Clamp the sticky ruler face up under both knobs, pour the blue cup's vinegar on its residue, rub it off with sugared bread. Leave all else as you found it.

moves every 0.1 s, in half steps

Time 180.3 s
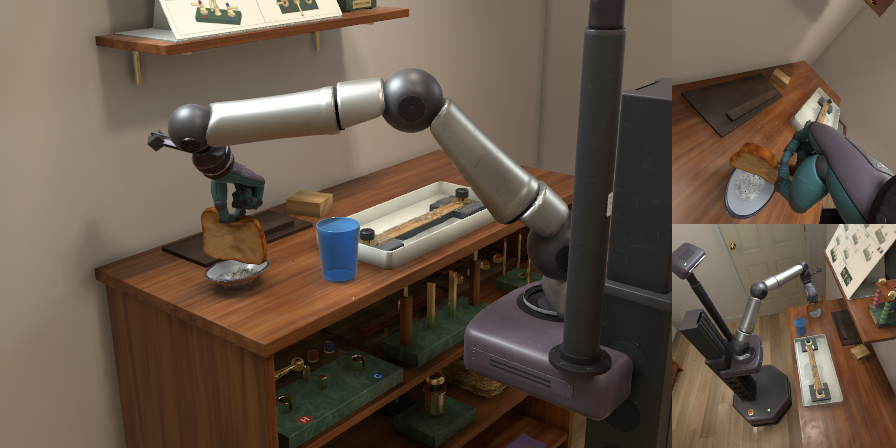C520 R450629615502600503549497587000t517538606i519552608m506545563r490543556l478542551e526567579

hold
hold
hold
hold
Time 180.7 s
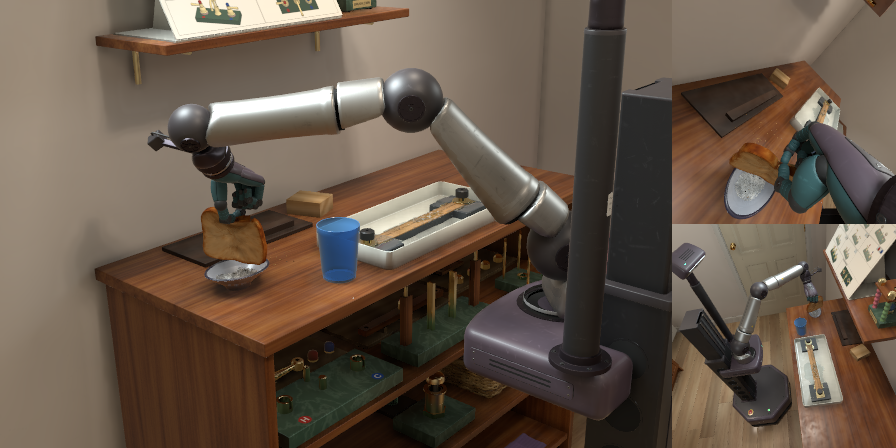C520 R450629615502600503549497587000t517538606i519552608m506545563r490543556l478542551e526567579

hold
R514484508500502500500
R529470518
R556448535500504500500e547458518
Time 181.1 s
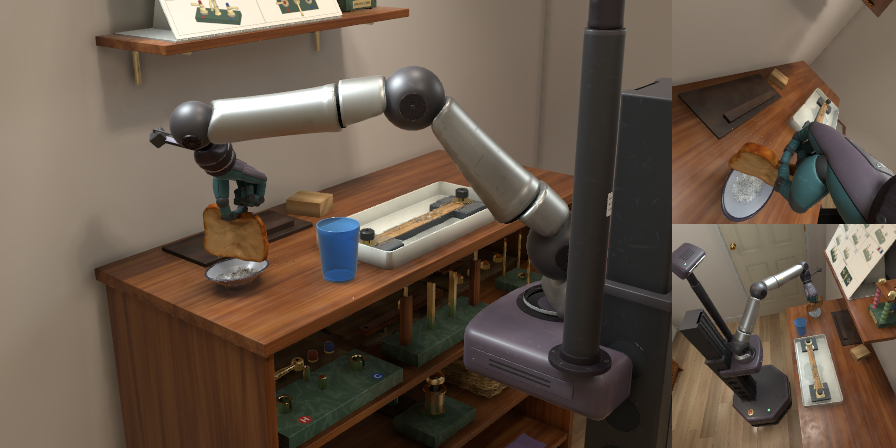C520 R452627616502600503549497587000t517538606i519552608m506545563r490543556l478542551e527566580

R582434551499506502500
R602432564499510502500
R615440573499510502500
R624460578498512499500
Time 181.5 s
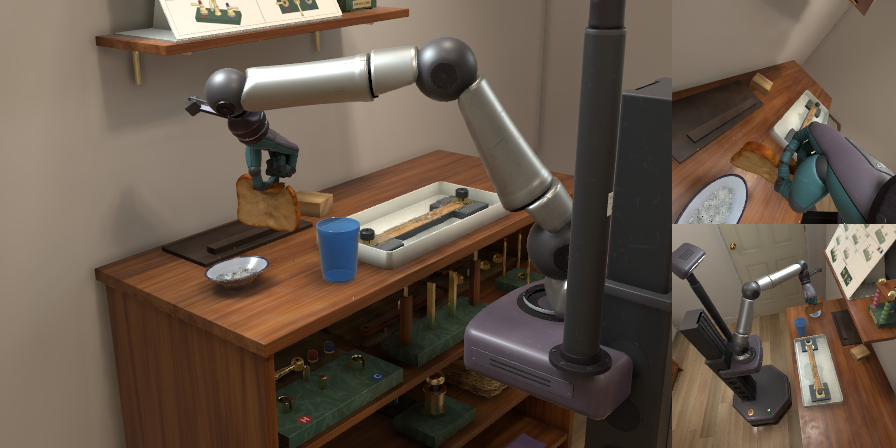C520 R467616626501600502553498585000t517538606i519552608m506545563r490543556l478542551e541555583

R627474581498512499500
R630490583498512499500
R630500583500510500500
R629512581499510502500
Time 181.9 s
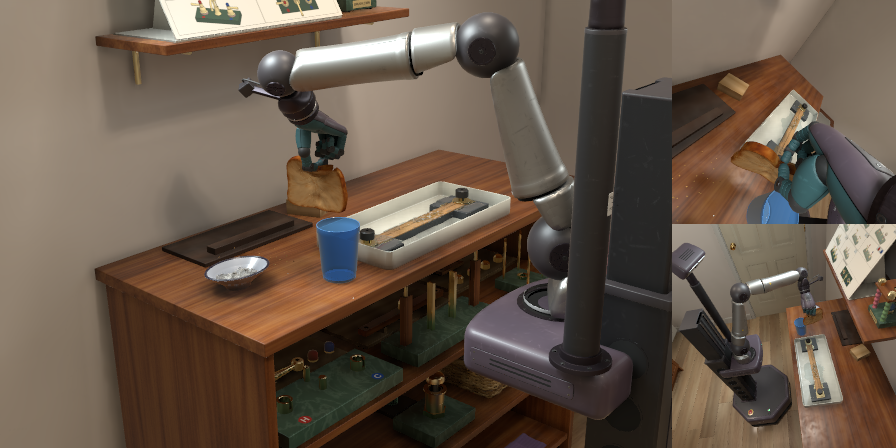C520 R490613641501600501559499581000t517538606i519552608m506545563r490543556l478542551e557547585

R628522580499512502500
R624538578499512502500
R617554574500510500500
R602564564500508500500
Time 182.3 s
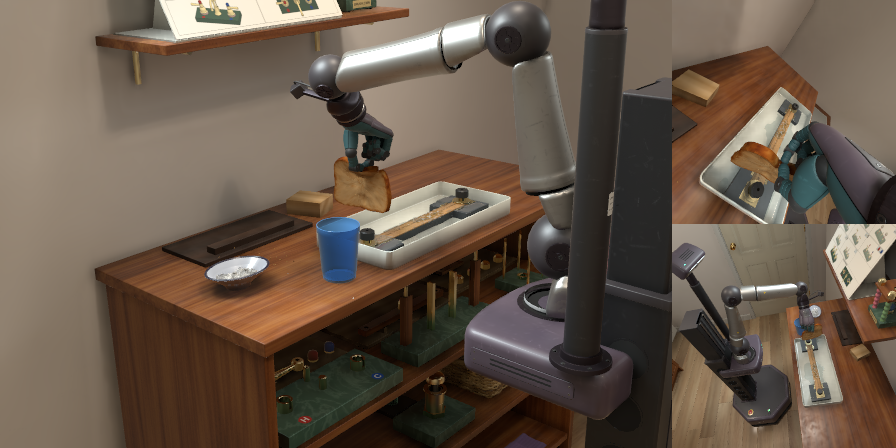C520 R512619655500600500564500577000t518538606i519552608m506545563r490543556l478542551e568544585

R584564552500508500500
R560552537
R540540523500504500500
R523536512
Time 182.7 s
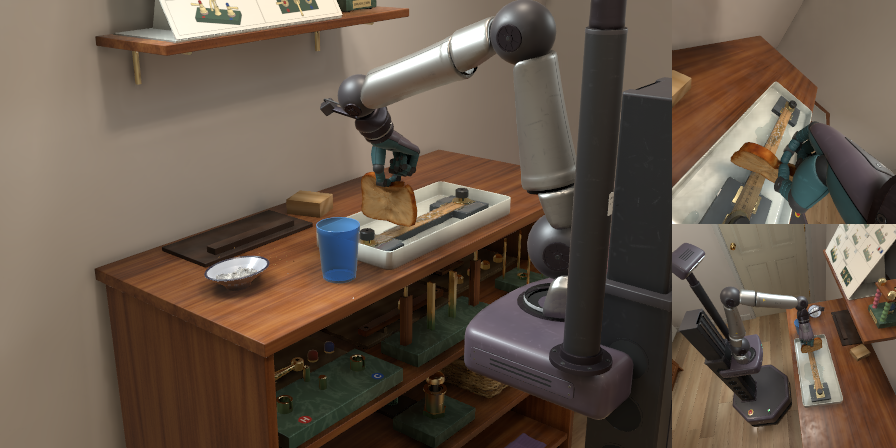C520 R523629662500600500567500574000t518538606i519552608m506545563r490543556l478542551e569544587

R514538508
R520532518504500497500
R534526534508500493500
R545528547510500490500
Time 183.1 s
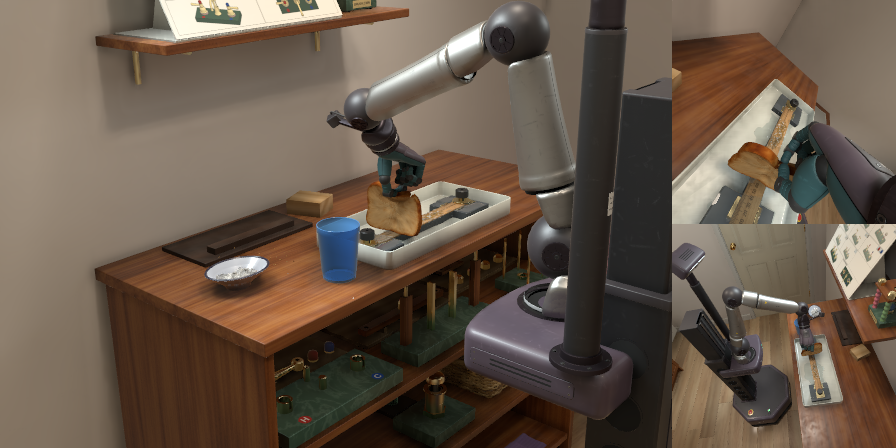C520 R527636666502600502567498574000t518538606i519552608m506545563r490543556l478542551e567544588

R550538551513500489500
R545552547513500489500
R540560540513500489500
R528558529513500489500
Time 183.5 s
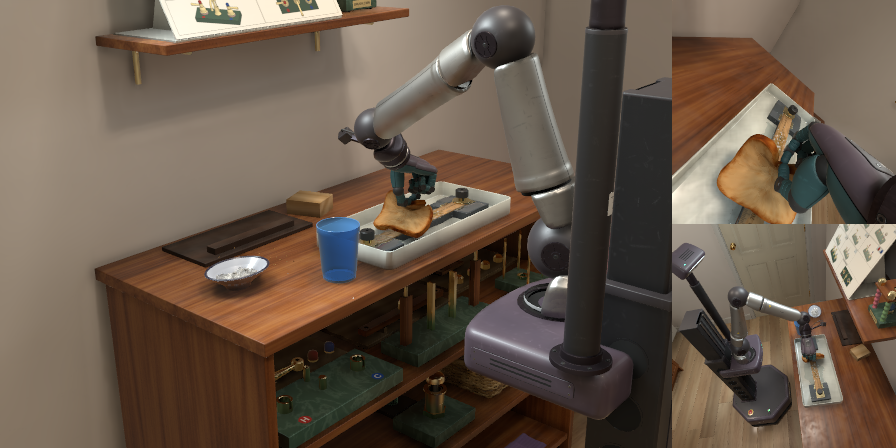C520 R535644675509599509567487573000t518538606i519552608m506545563r490543556l478542551e561547592

R517550516515500490500
R508536506511500492500
R504524500
hold
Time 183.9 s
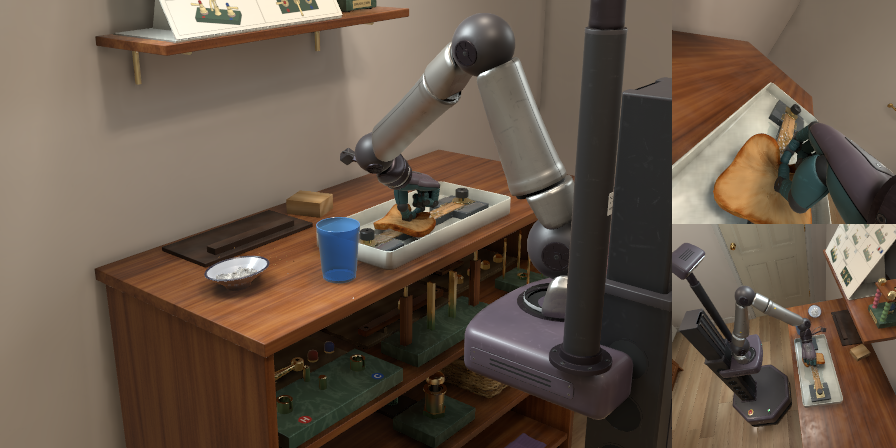C520 R537651677514598515566479572000t518539606i519552608m506545563r490543556l478542551e555549594

R501506498
hold
hold
hold
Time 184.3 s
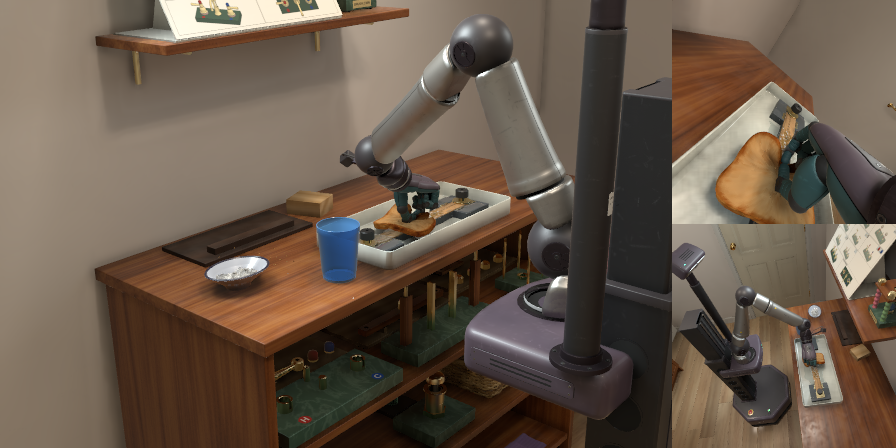C520 R537652677514598516566479572000t517539606i519552608m506545563r490543556l478542551e554549594

hold
hold
hold
hold
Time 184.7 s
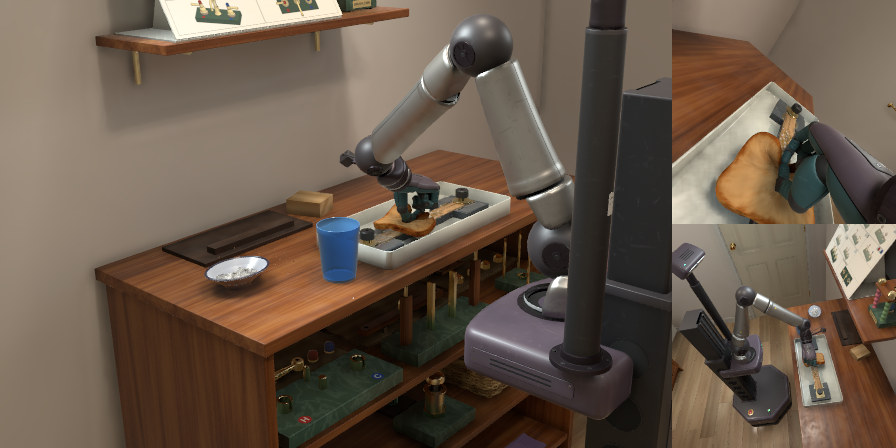C520 R537652677514598516566479572000t518539606i519552608m506545563r490543556l478542551e554549594

hold
hold
hold
hold
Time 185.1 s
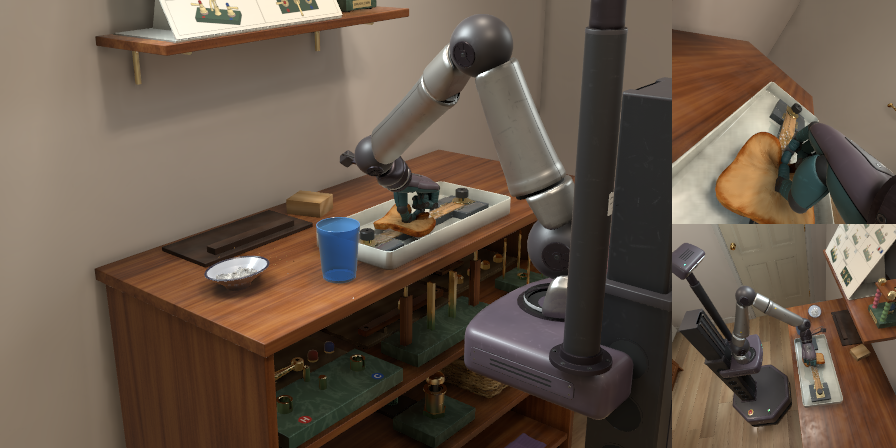C520 R537652677514598516566479572000t518539606i519552608m506545563r490543556l478542551e554550594

hold
hold
hold
hold
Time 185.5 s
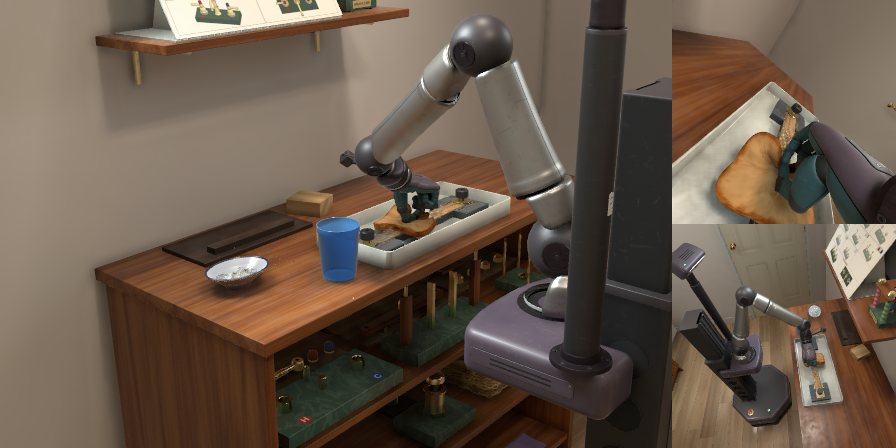C520 R537652677514598516566479572000t518539606i519552608m506545563r490543556l478542551e554550594

hold
hold
hold
hold
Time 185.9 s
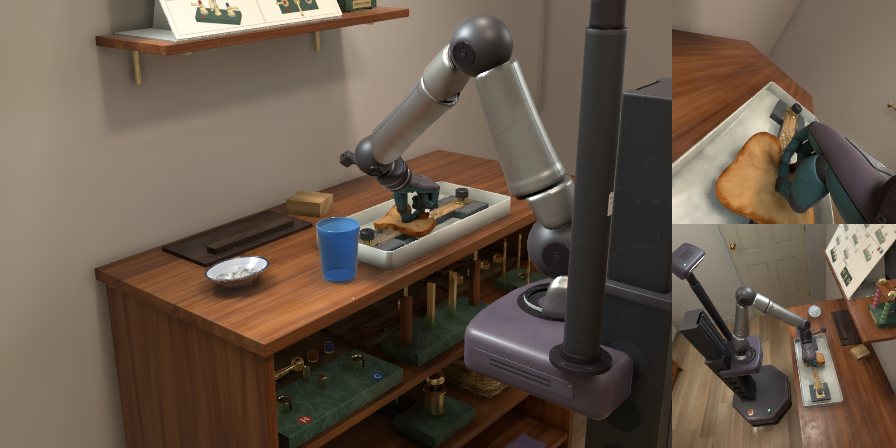C520 R537652677514598516566479572000t518539606i519552608m506545563r490543556l478542551e554550594

hold
R503500499
hold
hold
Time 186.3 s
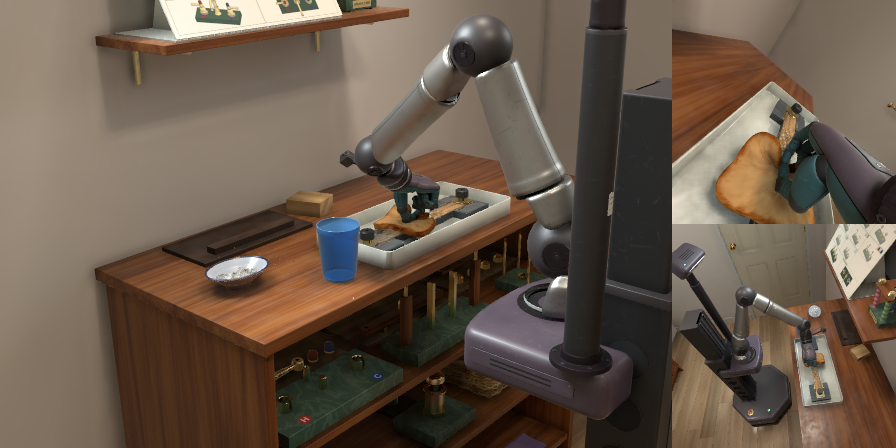C520 R537652677514598516566479572000t518539606i519552608m506545563r490543556l478542551e554550594

hold
hold
hold
hold
